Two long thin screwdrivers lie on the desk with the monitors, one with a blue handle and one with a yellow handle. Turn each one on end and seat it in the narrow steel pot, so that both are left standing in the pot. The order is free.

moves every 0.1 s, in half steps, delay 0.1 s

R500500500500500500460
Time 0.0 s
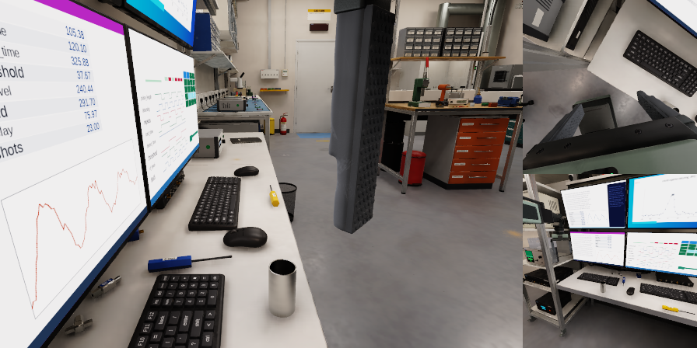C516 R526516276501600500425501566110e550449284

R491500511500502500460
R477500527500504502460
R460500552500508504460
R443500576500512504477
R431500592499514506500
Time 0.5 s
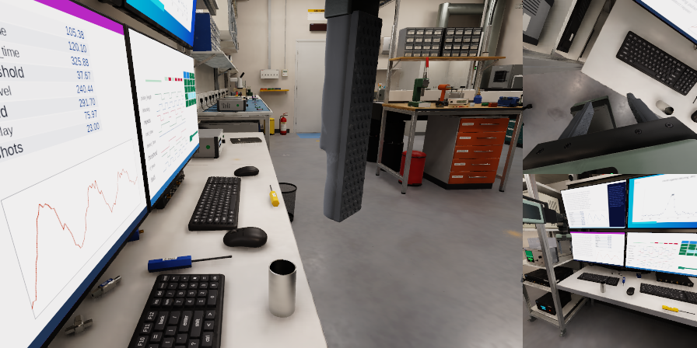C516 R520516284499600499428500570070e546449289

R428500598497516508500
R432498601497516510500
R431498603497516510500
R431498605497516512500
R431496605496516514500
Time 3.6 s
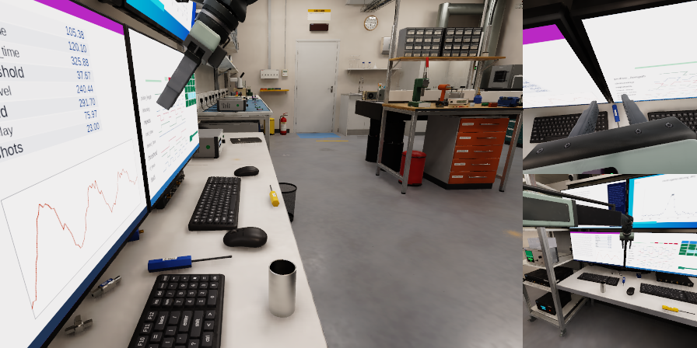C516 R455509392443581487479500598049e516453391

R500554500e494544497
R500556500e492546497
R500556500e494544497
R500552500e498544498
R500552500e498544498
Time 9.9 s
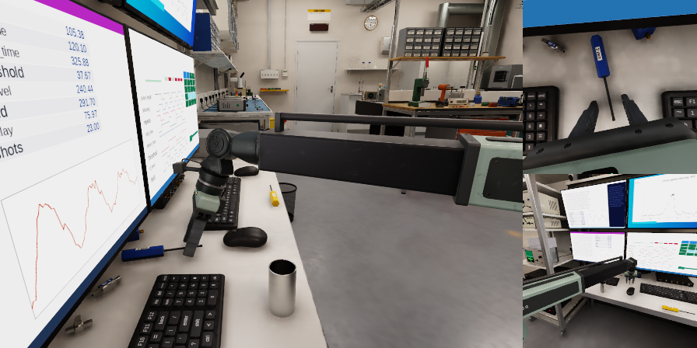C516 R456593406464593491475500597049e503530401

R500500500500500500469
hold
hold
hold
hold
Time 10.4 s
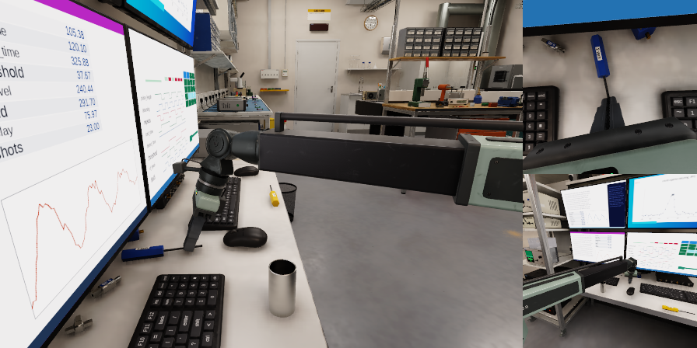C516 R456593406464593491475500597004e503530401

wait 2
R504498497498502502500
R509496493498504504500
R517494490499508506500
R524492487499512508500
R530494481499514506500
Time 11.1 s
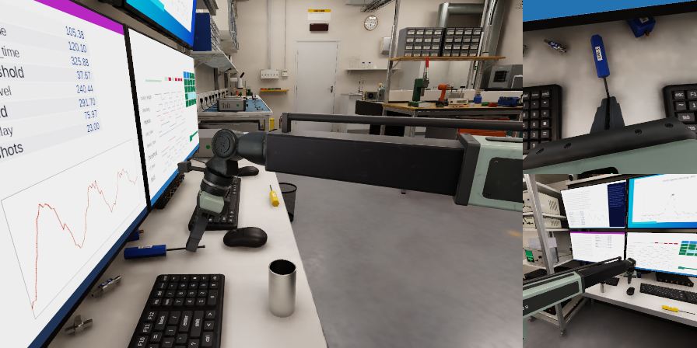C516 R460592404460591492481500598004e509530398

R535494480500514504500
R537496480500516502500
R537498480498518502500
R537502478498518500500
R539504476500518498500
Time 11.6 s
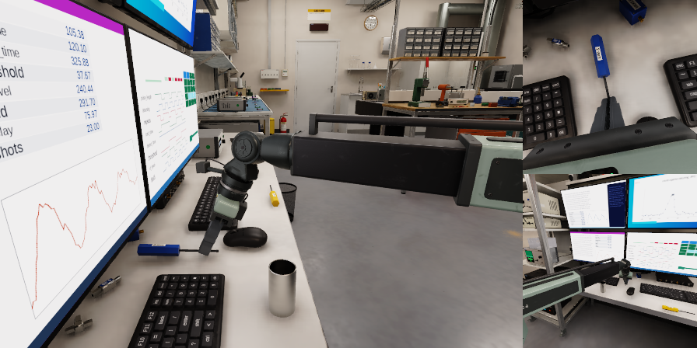C516 R468591399458591497494500600004e518530391

R537504478501518494500
R531506479499514494500
R522506486499510494500
R515506494501506494540
R506502497500504496540
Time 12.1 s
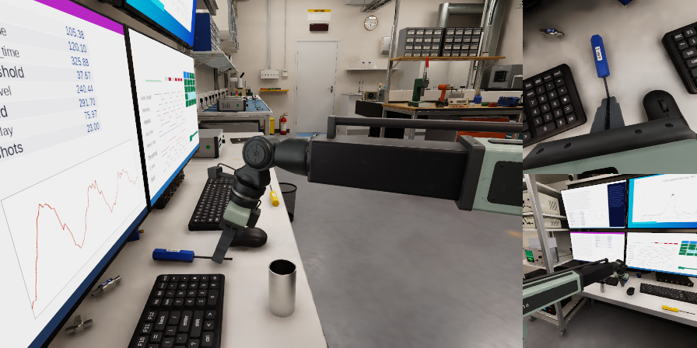C516 R476593394462592503507500600004e525531383

R500500498500502498540
R500498500500500500540
R500498500500500500516
hold
hold
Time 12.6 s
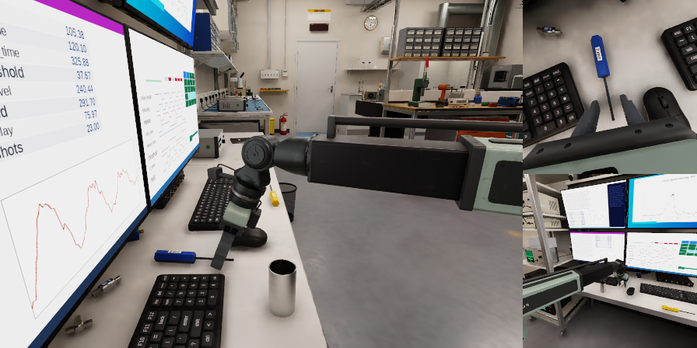C516 R477593394463593503509500600044e525530382

R500500500
hold
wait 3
R488498501500500502500
R475496503500500504500
R459494505501502506500
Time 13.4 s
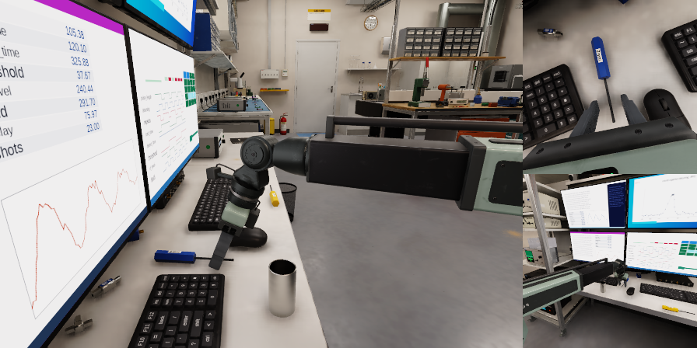C516 R475592394462593503509500600046e524530382

R449492506501502508500
R445496506
R445498506
R449502504500500498500
R457504505
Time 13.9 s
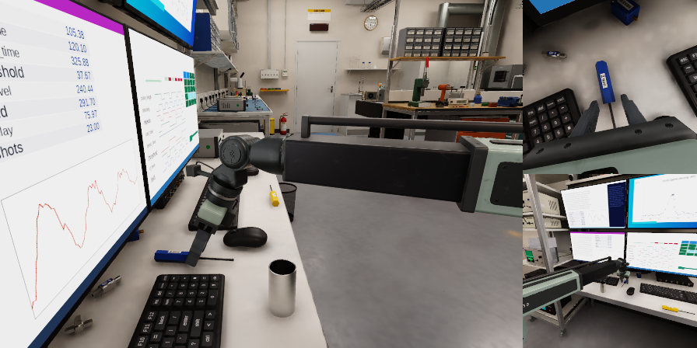C516 R462592396459591504510500600046e514530384

R465504504500500496500
R471502503498500496500
R478500501
R488500503500500498500
R494500501
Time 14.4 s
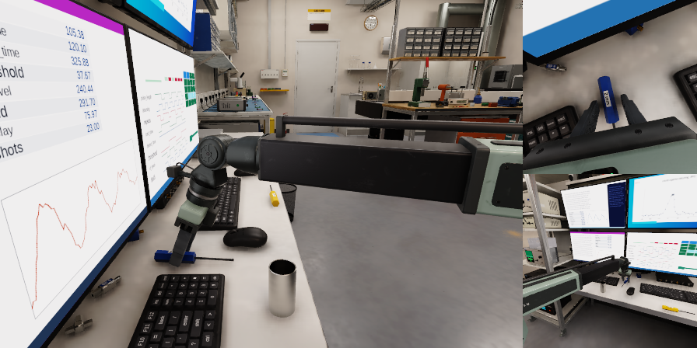C516 R454592396462592503510500600046e503531385

R498500500
hold
R500498500500500500460
R500500500500500500460
R500500500500500500460
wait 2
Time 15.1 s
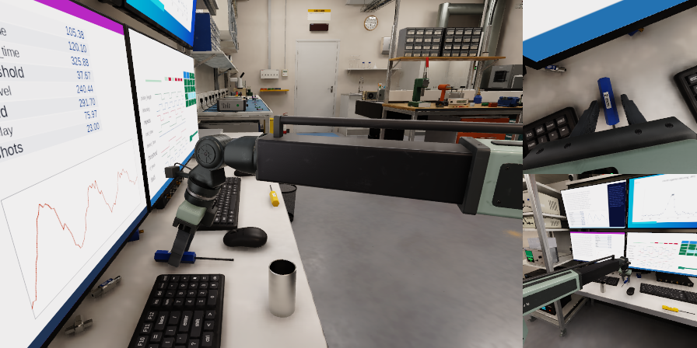C516 R453593397463593504510500600046e502531385

R500498500500500500476
hold
hold
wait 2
R500496500
R500482500e502484500
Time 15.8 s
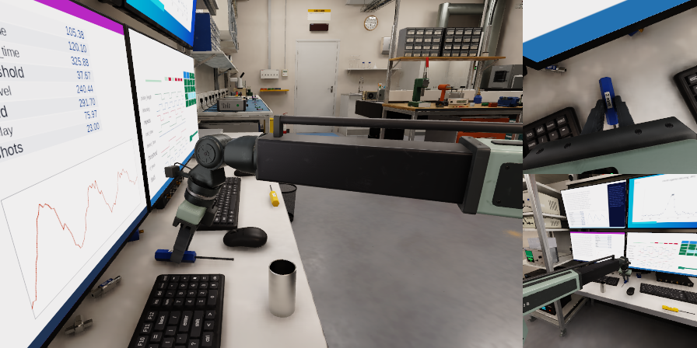C516 R453592397463593504510500600023e502530385

R500464500e502466500
R500452500e504456500
R500450500e504454500
R500456500e502458500
R500470500e500472500
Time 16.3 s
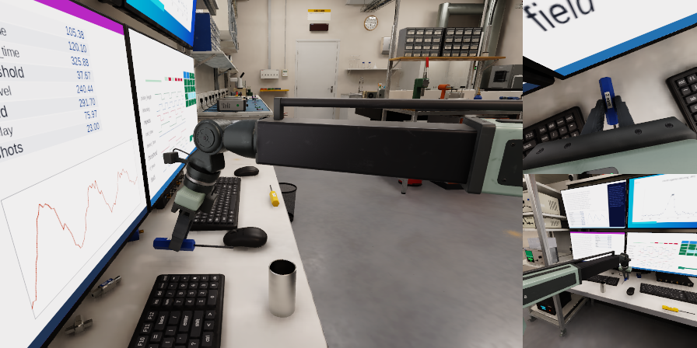C516 R453584397462593504510500600023e502522385

hold
hold
hold
hold
R507498495492500503500
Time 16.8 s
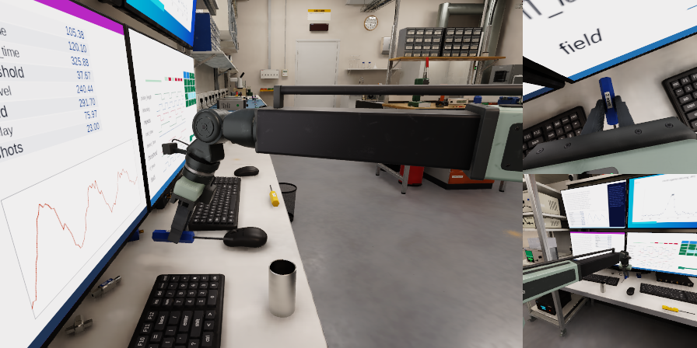C516 R453580397462593504510500600023e502518385

R511496491483500506500
R520488486473498511500
R524478481464498514500
R527466477460496517500
R527458475459492519500
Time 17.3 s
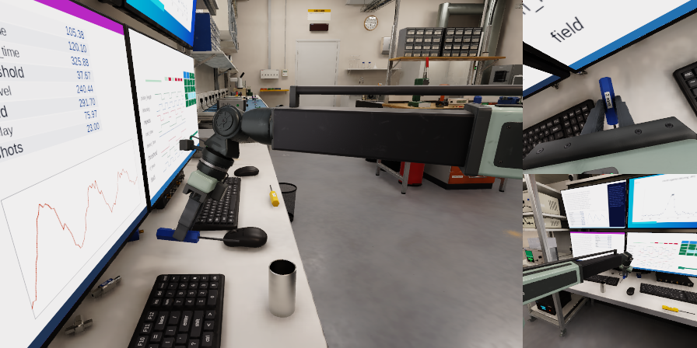C516 R458577393454587483508523597023e509518392

R532448472463488524500
R534438468466486528500
R541430463472482533500
R546424455477478538500
R553418444485474543500
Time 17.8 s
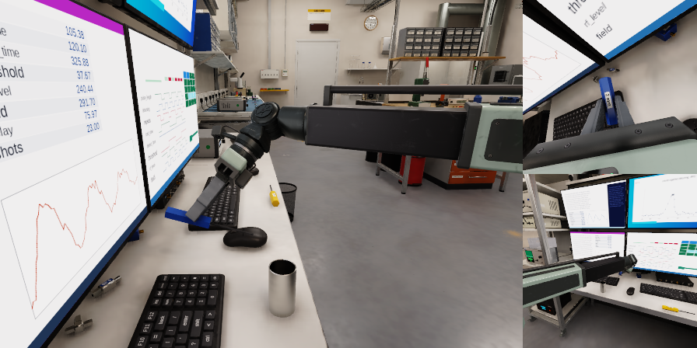C516 R467561384439564453486549586023e527518403

R558416436491472545500
R561416431496472550500
R563414431498474552500
R566412435497480556500
R565406443497484556500
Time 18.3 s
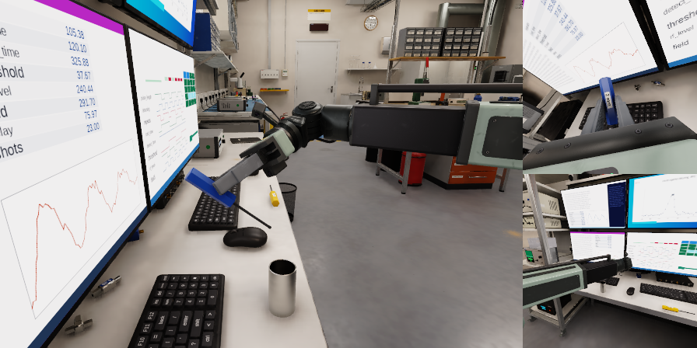C516 R483539367431532435447538575023e548518398

R566402454497490556500
R563400463496494554500
R560406473492498549500
R554416482491500543500
R545430491492502535500
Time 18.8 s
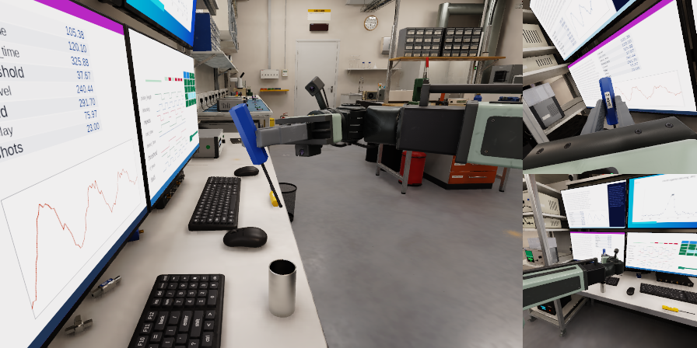C516 R499515357428496431431511572023e567518390

R535444496495502528500
R524460499496502520500
R516474498496502514500
R508486499
hold
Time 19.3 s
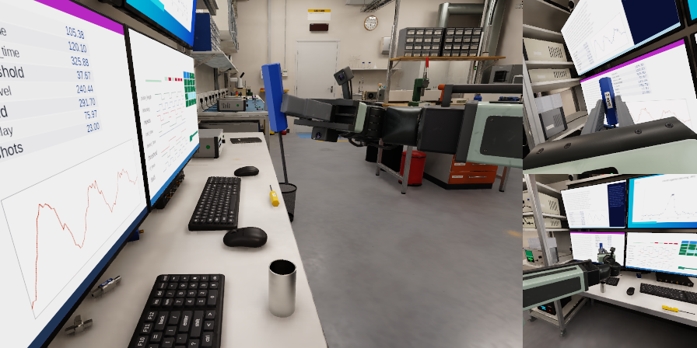C516 R507504357429479433431500573023e575518388

hold
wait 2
R500506500e500506498
R500514500e500516498
R500526500e500526498
R500534500e500536498
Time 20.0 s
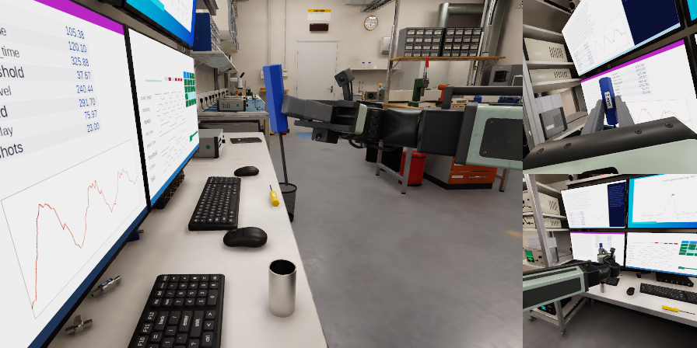C516 R507505357429479433431500573023e575519387

R500544500e500540500
R500552500e502544500
R500558498e502546500
R500556498e502544500
R500550500e500544500
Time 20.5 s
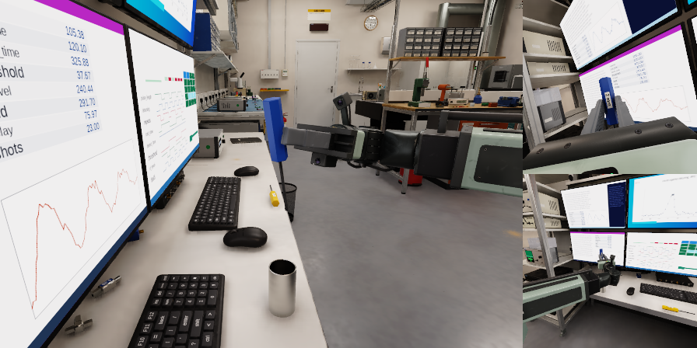C516 R507517357429480433431500573023e575530388

R500550500e500544500
R500548500e500544500
R500548500e500544500
R500548500e500544500
R500548500e500544500
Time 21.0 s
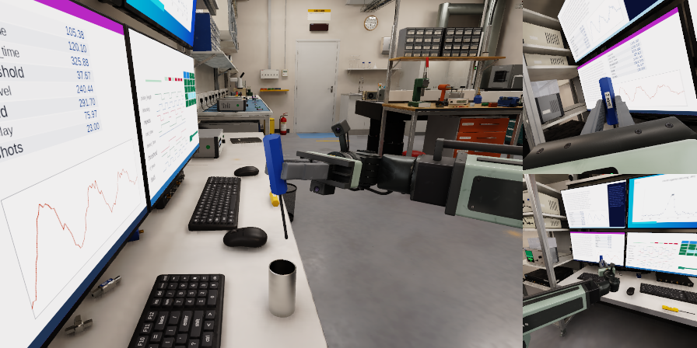C516 R507530357429480433431500573023e575543388

R500550500e500544500
R500550500e500544500
R500548500e500544500
R500548500e500544500
R500548500e500544500
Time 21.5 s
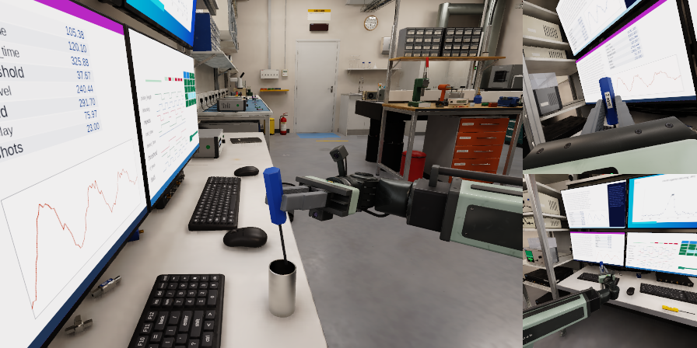C516 R507542357429480433431500573023e575555388

R500550500e500544500
R500550500e500544500
R500550500e500544500
R500546500e500544500
R500538500e498544498
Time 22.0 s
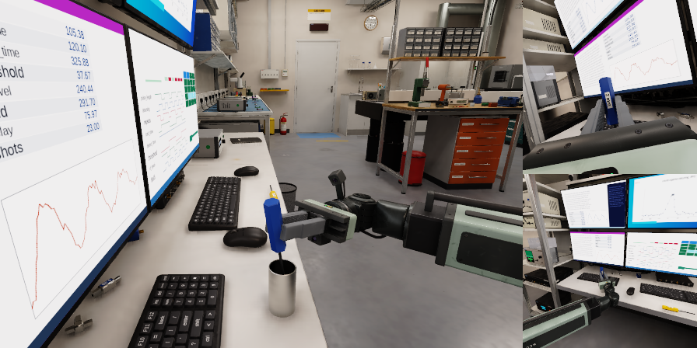C516 R507555357429480433431500573023e575568388

R500526500e498534498
R500514500e500516498
hold
hold
hold
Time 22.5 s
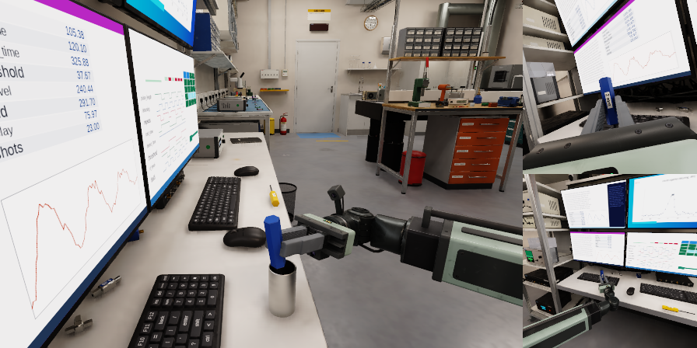C516 R507561357429479433431500573023e575575387

hold
R500498500500500500537
hold
hold
hold
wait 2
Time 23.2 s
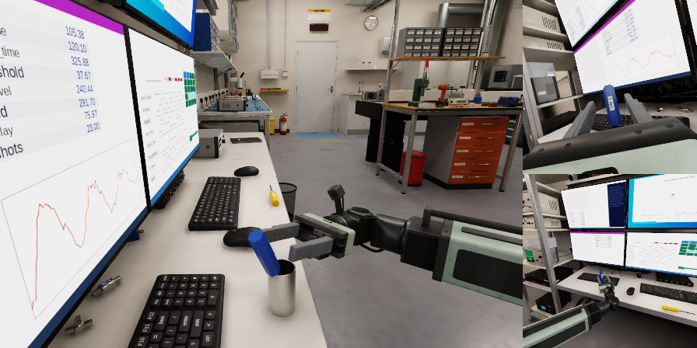C516 R507561357429479433431500573060e575575388

hold
hold
R507500507
R518500518
R527500525
R529500528
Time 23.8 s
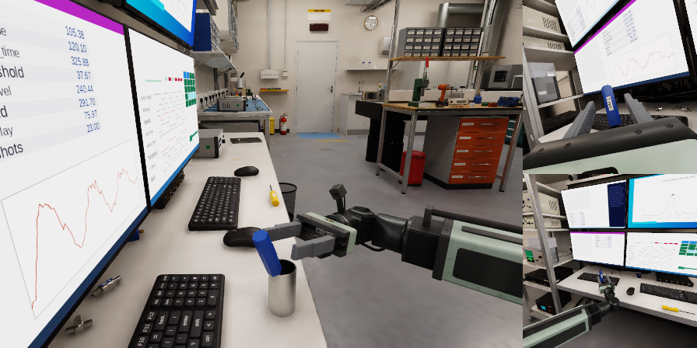C516 R509561359429479433431500573060e577575389

R523500523
R516500516
R507500507
hold
hold
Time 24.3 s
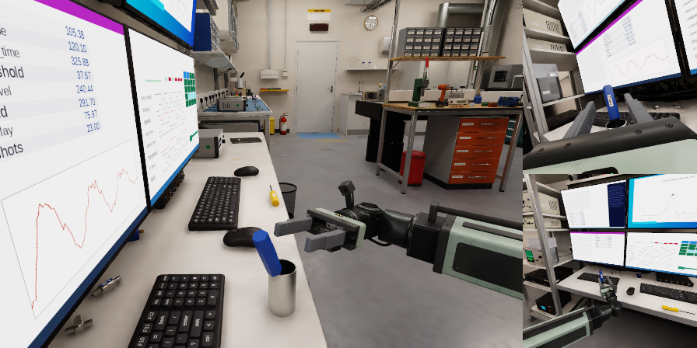C516 R514561364429479433431500573060e581575393

R500496500
R500488500e500490500
R500476500e500476500
R500464500e502464500
R500454500e500458498
R500446500e500456498
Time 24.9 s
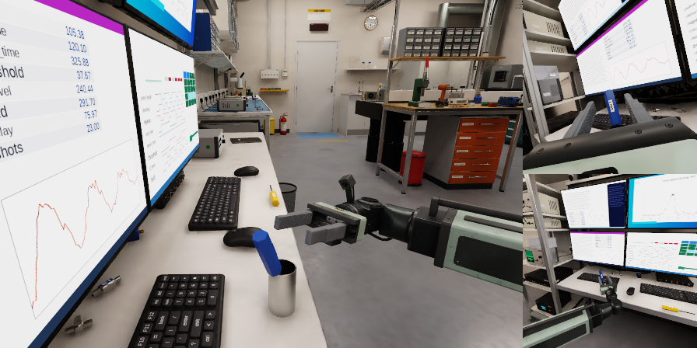C516 R514556364429479433431500573060e581570393

R500440500e500454498
R500446500e500456498
R500448498e500456498
R500450500e500456498
R500448500e500456500
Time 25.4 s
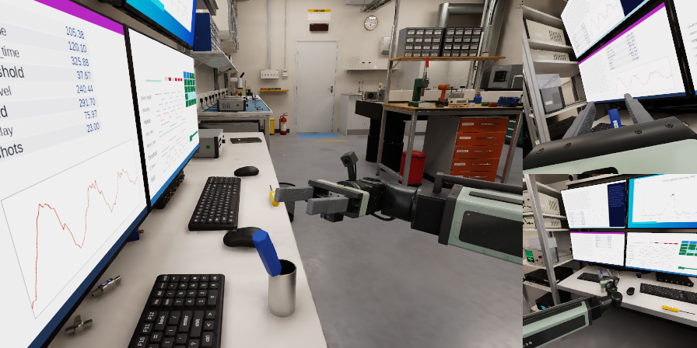C516 R514543364429477433431500573060e581558393

R500450500e500456500
R500452500e500456498
R500450500e500456500
R500450500e500456498
R500450500e500456498
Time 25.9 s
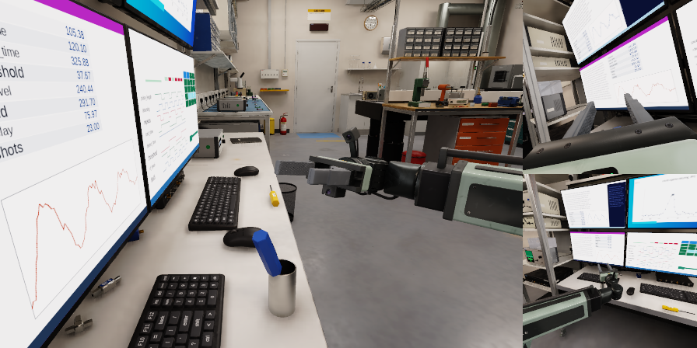C516 R514530364429477433431500573060e581545393

R500448500e500456498
R500448500e500456498
R500456500e502456500
R500466500e502458500
R500478500e502474500
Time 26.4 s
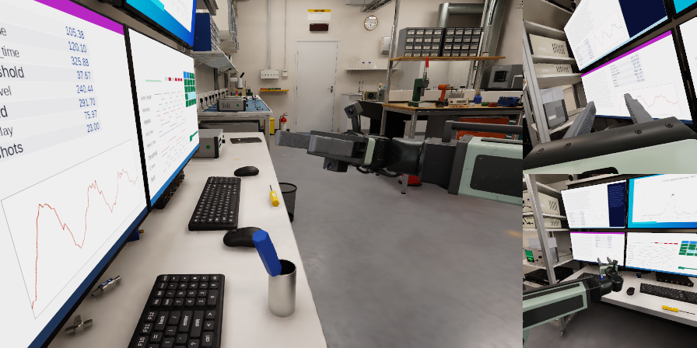C516 R514518364429478433431500573060e581533393

hold
hold
R489518509499504490500
R475538523501510478500
R461564542500516464500
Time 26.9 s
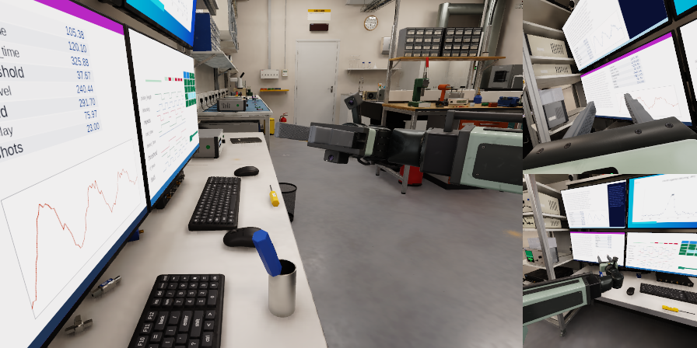C516 R513517364428481434432502573060e581529393

R453584559500522454500
R453594573498528449500
R460594584498532451500
R467592591500536454500
R474590598499538456500
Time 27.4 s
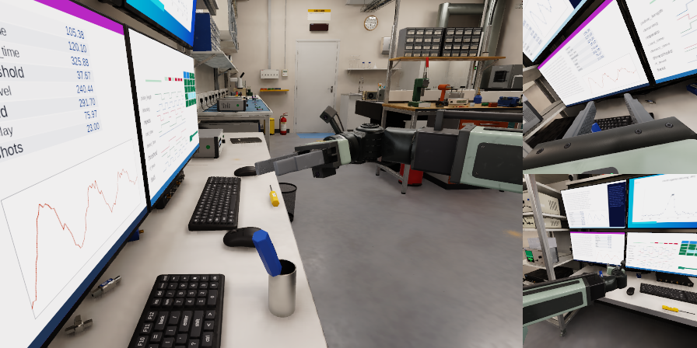C516 R502537380414511450454527585060e579529398

R484584603499540460500
R489578609499542462500
R495570612498544466500
R500562615500544470500
R506554616499544474500
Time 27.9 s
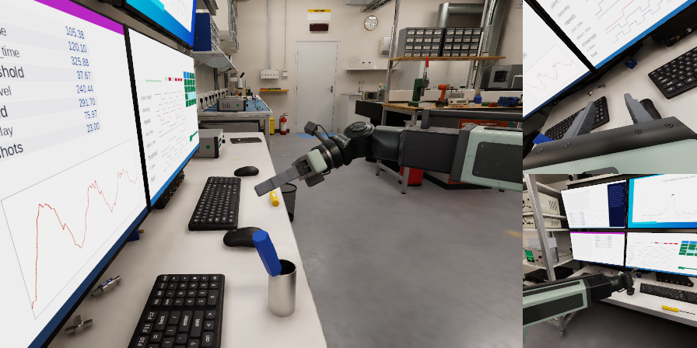C516 R498558408411542481499538592060e576529404

R510548616499546476500
R513542614499546478500
R515536613500546482500
R515530609500544484500
R516526605500542484500
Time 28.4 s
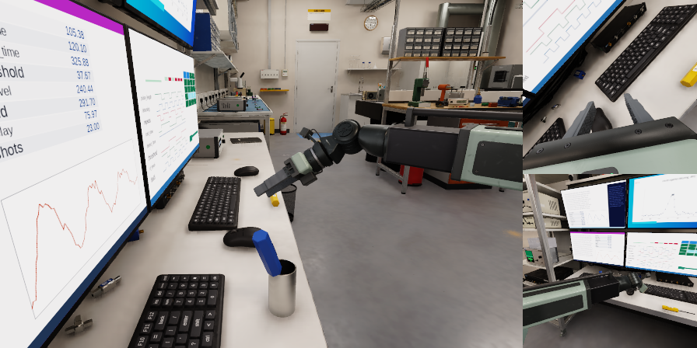C516 R501570439421560515543536583060e572529412

R516524601500542486500
R517522595500542486500
R516522585500540486500
R515524578498540484500
R514526568498540482500
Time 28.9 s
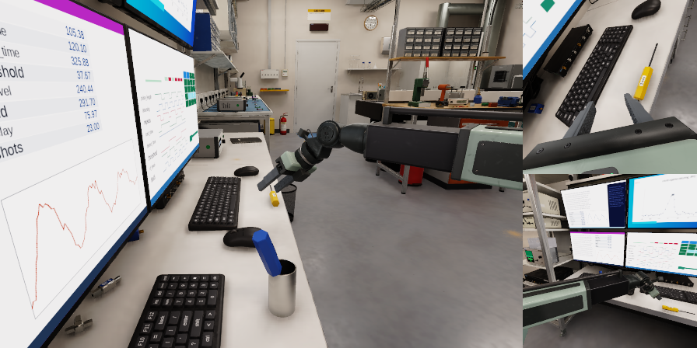C516 R505576465440570540574529561060e563529421

R515526560499542478500
R516526550499542476500
R517522540499542474500
R519514530501540476500
R516506520502534480500
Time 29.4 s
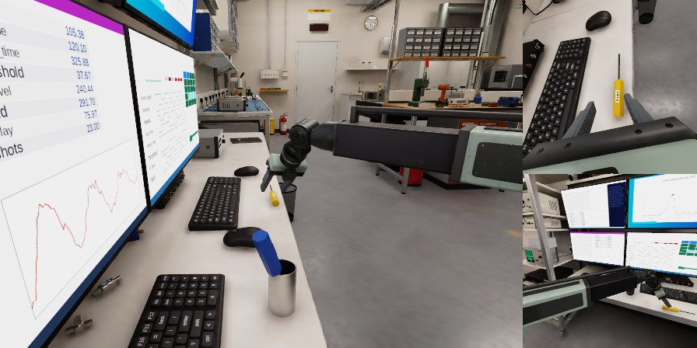C516 R509583480473579555595513528060e546529427

R513502512502524484500
R509498507503516490500
R504498502503508494500
hold
R500500500
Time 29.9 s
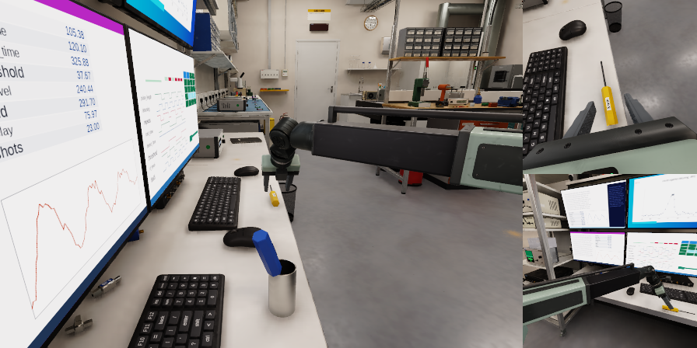C516 R512583483495580560600500508060e535529428

hold
hold
R498506500496500500500
R498510502492500499500
R496516502488500499500
R496520502484500498500
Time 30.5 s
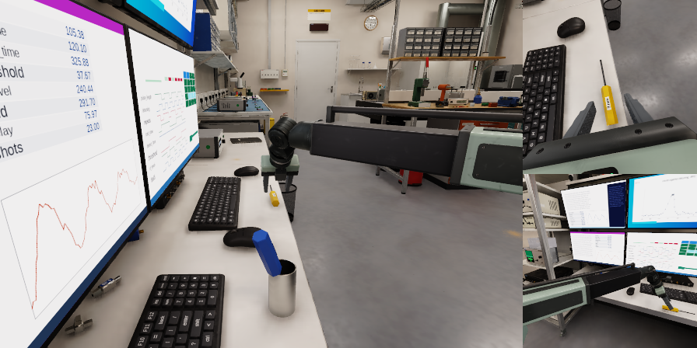C516 R512585484496582557600500508060e534529431

R496524503482500500500
R498524504480500500500
R498522502480500498500
R498518500480500498500
R500516498482500498500
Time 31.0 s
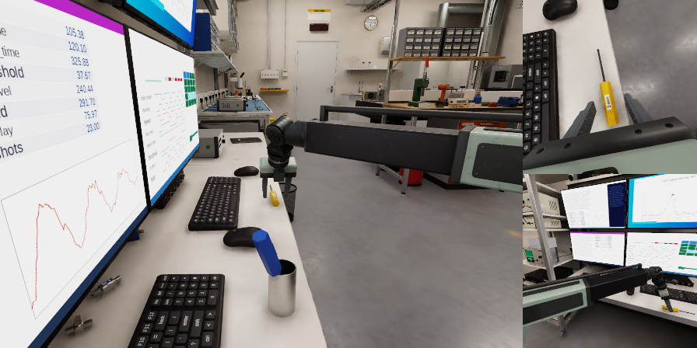C516 R511590484496590544600500508060e532530439

R502512500486500498500
R500510500490500501500
R500506500494500499500
R500502500496500500500
hold
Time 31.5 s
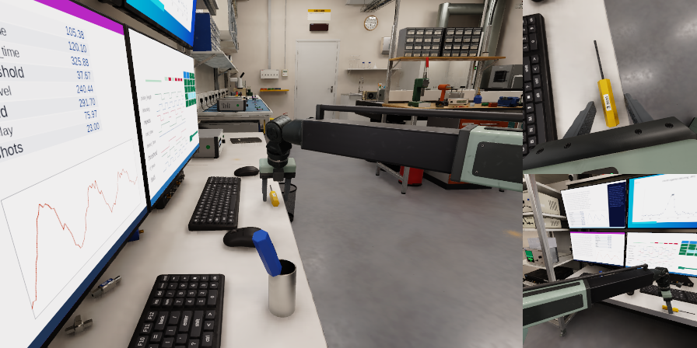C516 R511593484497594533600500508060e532530445

hold
R500500500500500500460
R500500500500500500460
R500500500500500500460
hold
R500500500500500500470
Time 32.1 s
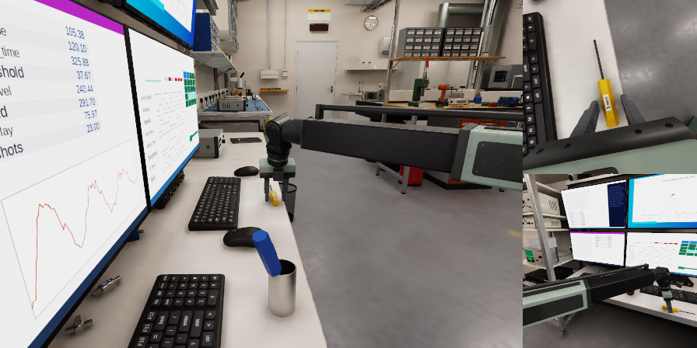C516 R511593484497595532600500508030e532529446

hold
hold
hold
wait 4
R500496500
R500482500e500482498
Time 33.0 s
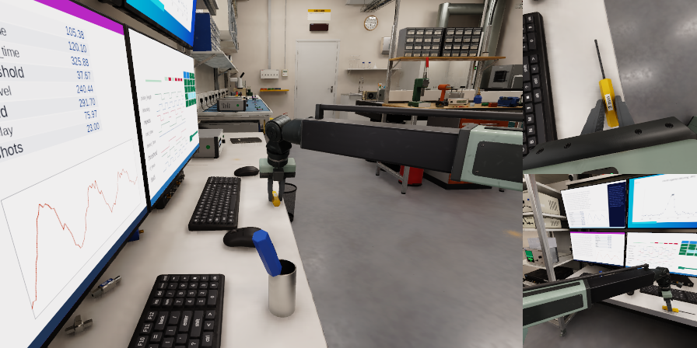C516 R511593484497595532600500508023e532529446

R500464500e500466498
R500452500e500456496
R500450498e500454496
R500456498e500458498
R500470500e500472500
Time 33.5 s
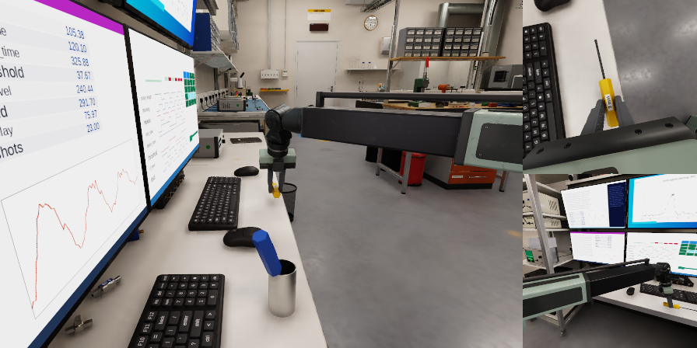C516 R511584484497595532600500508023e532521446

hold
hold
hold
hold
R495496495503498508500
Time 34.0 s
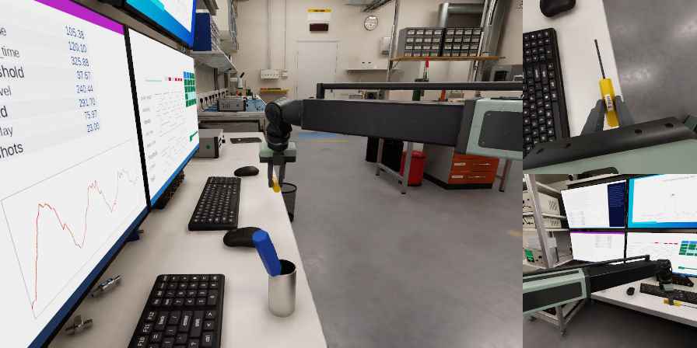C516 R511580484497595532600500508023e532517446

R487492488506496521500
R481484476506494535500
R474476461505494545500
R469470438496496550500
R467468420486500551500
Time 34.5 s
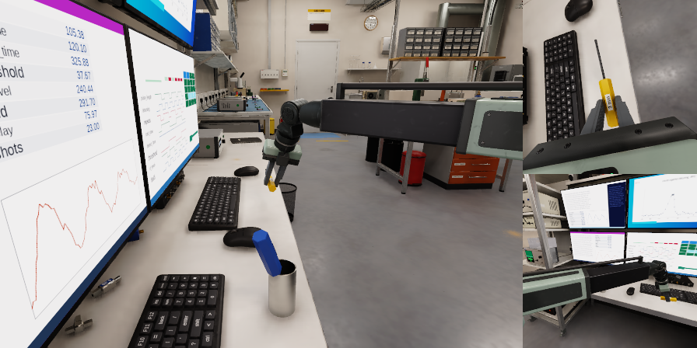C516 R506577478471589535596526512023e542517439

R467472405474502547500
R468474397467502540500
R469474390461502536500
R472472384456502531500
R474470380450500528500
